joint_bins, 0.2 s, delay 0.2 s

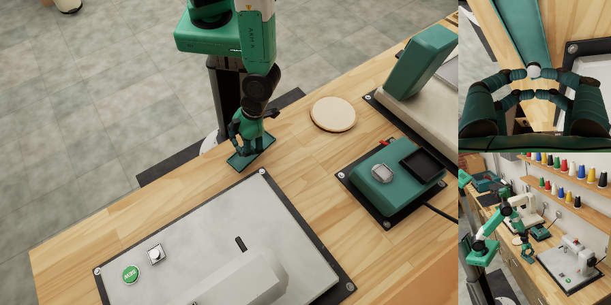R joints -33 43 122 -48 19 39, 439 177 63, 16 -18 -97, 77 64 1, 18, tips 18 -18 131, 18 16 131, -18 8 128, -18 -8 128. Torso joints 897. Camera 823 284 747, -46 -18 -87, -23 97 -8

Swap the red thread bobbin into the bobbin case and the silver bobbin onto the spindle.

122 127 120 149 136 109 8 128 127 128 128 128 128 128 128 128 128 128 128 128
